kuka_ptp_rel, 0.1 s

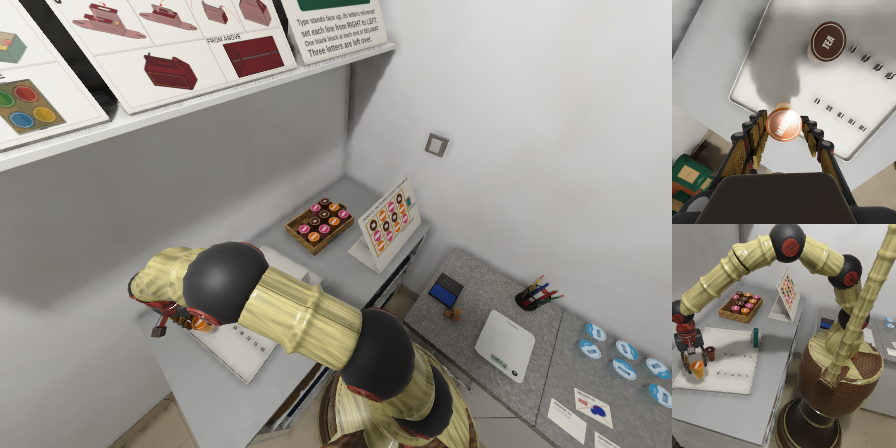R joints -53 30 29 72 0 48 70, 440 537 945, 0 0 -100, -29 -96 -1, 52. Torso joints 263. Base. Camera 51 176 1751, 62 -21 -75, -32 -95 1

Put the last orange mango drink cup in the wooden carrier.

PTP_REL {A1 1.15, A2 -1.23, A3 -0.57, A4 0.39, A5 0.02, A6 1.43, A7 -1.16}
GRIP(43.2)
